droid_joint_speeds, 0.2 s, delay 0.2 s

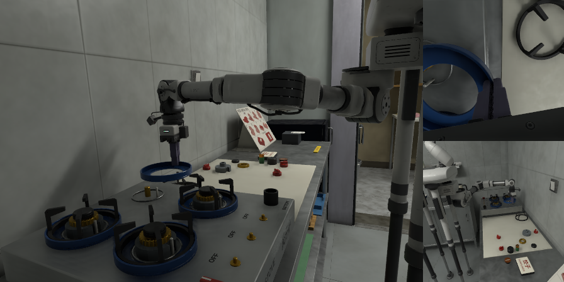R joints -65 99 90 83 81 91 -31, 778 223 162, 1 0 -100, 21 -98 0, 3. Torso joints 685. Base. Camera 293 923 372, 44 -88 -18, -90 -44 -5

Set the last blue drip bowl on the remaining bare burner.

[0.07, -0.02, 0.02, -0.30, 0.01, 0.05, 0.54, 1.00, 0.000, 0.000, 0.000, 0.00]
